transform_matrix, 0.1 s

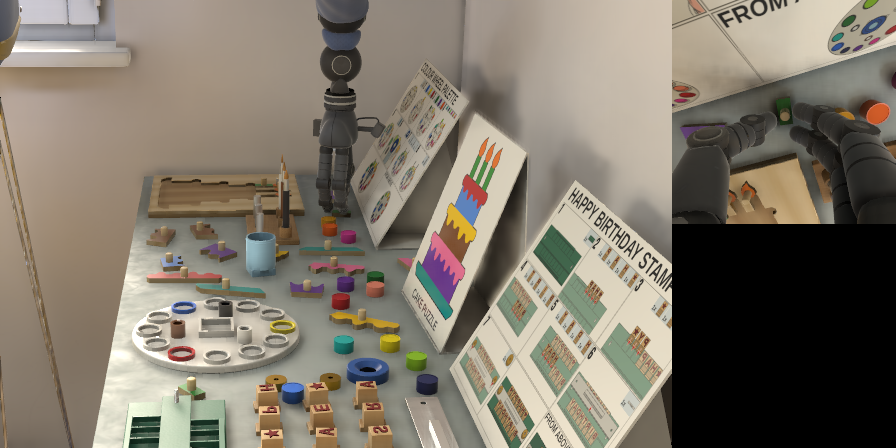R 737 125 32, 0 -1 -100, -45 -89 1, 16, tips 0 -20 177, 15 19 178, -15 18 178. Camera 292 -1867 648, 21 93 -31, 98 -21 2
matrix: 0.891 -0.453 0.001 0.737 -0.453 -0.891 -0.007 0.125 0.004 0.006 -1.000 0.032; gripper: 0.016; thumb: 0.000 -0.020 0.177; index: 0.015 0.019 0.178; middle: -0.015 0.018 0.178

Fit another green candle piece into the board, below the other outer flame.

matrix: 0.892 -0.453 0.001 0.737 -0.453 -0.892 -0.006 0.126 0.004 0.005 -1.000 0.032; gripper: 0.006; thumb: 0.000 -0.014 0.177; index: 0.015 0.014 0.178; middle: -0.015 0.013 0.178
